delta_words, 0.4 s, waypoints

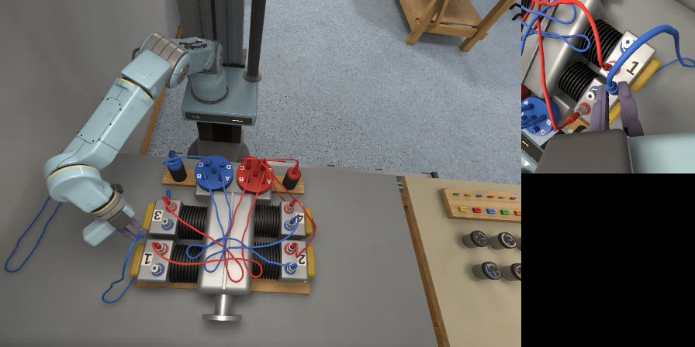R -234 629 155, 45 83 -33, -71 10 -70, 12. Base. Camera 883, 9 88 46, 99 -10 0

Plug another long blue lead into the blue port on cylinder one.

R right 25 down 10 near 61 tipnear 12 ccw 7 tipright 5 close 12 B500500500
